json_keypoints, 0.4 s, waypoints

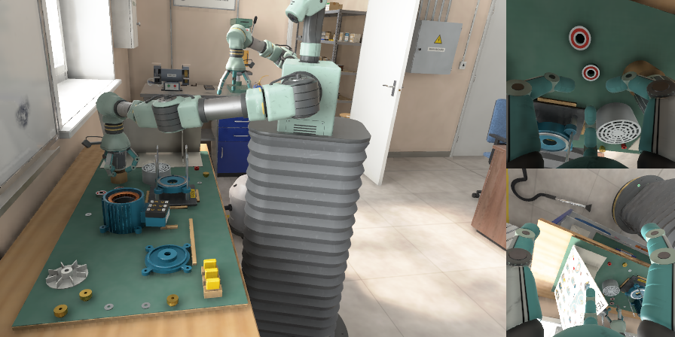R 334 -414 316, 0 0 -100, -23 97 0, 142, tips 0 -82 147, 71 41 147, -71 41 147. L 648 115 83, -1 0 -100, 88 -48 -1, 47, tips 0 31 132, 27 -16 133, -27 -16 132. Base. Camera 66 1212 576, 9 -93 -36, -99 -12 6
{"right": {"points": [333.8, -414.4, 436.4, 352.4, -493.1, 316.3, 314.6, -335.5, 316.5], "thumb": [0.0, -81.8, 146.7], "index": [70.7, 40.8, 146.7], "middle": [-70.7, 40.8, 146.7]}, "left": {"points": [648.8, 114.9, 203.2, 677.1, 98.6, 83.0, 618.5, 130.7, 83.4], "thumb": [0.0, 31.2, 132.4], "index": [27.3, -15.7, 132.6], "middle": [-27.2, -16.0, 132.5]}, "base": [0.0, 0.0, 0.000]}

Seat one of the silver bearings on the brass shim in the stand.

{"right": {"points": [333.5, -414.1, 436.6, 352.2, -492.9, 316.5, 314.4, -335.3, 316.7]}, "left": {"points": [648.3, 114.1, 133.1, 678.0, 99.6, 13.0, 618.4, 129.1, 13.1], "thumb": [0.0, 31.4, 132.4], "index": [26.9, -15.4, 132.5], "middle": [-27.2, -16.1, 132.4]}}
